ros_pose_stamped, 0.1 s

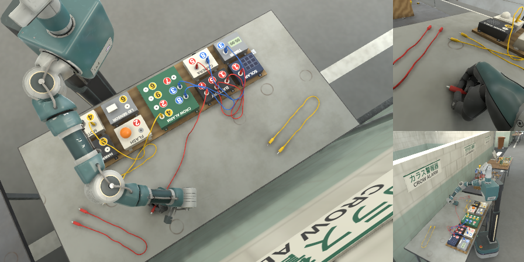R 444 -389 -15, -5 -51 -86, -99 11 0, 0, tips 18 35 106, 19 56 108, 7 43 70, -10 40 62, -21 39 56. Base. Camera 588 -272 1187, -10 22 -97, 91 41 0
pose: {position: {x: 0.4440, y: -0.3890, z: -0.0152}, orientation: {x: 0.644, y: -0.719, z: 0.177, w: 0.195}}
gripper: {position: 0.0000}
thumb: {thumb_x: 0.0179, thumb_y: 0.0351, thumb_z: 0.1058}
index: {index_x: 0.0186, index_y: 0.0561, index_z: 0.1076}
middle: {middle_x: 0.0068, middle_y: 0.0432, middle_z: 0.0702}
ring: {ring_x: -0.0097, ring_y: 0.0400, ring_z: 0.0624}
little: {little_x: -0.0208, little_y: 0.0394, little_z: 0.0563}
base: {forward: 0.0000, left: 0.0000, turn_left: 0.000}

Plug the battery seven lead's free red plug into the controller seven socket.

pose: {position: {x: 0.4434, y: -0.3885, z: -0.0122}, orientation: {x: 0.644, y: -0.719, z: 0.177, w: 0.195}}
thumb: {thumb_x: 0.0179, thumb_y: 0.0421, thumb_z: 0.1028}
index: {index_x: 0.0196, index_y: 0.0481, index_z: 0.1036}
middle: {middle_x: 0.0068, middle_y: 0.0432, middle_z: 0.0672}
ring: {ring_x: -0.0097, ring_y: 0.0400, ring_z: 0.0594}
little: {little_x: -0.0208, little_y: 0.0394, little_z: 0.0543}
base: {forward: 0.0001, left: 0.0000, turn_left: 0.000}
